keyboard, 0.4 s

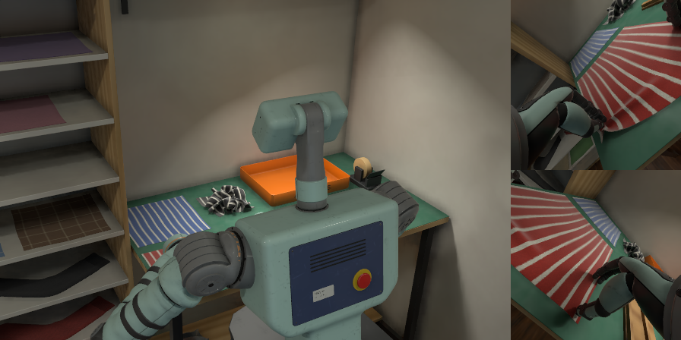R -21 998 1398, 0 100 2, -48 -2 88, 52, tips 13 7 105, 17 72 106, 3 71 106. L -205 999 1299, -1 100 1, 48 2 -88, 0, tips 10 -36 102, 18 -39 104, 7 -45 106. Base. Camera 1013, 1 44 90, 100 -2 0

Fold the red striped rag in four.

R> a1 f4 x1
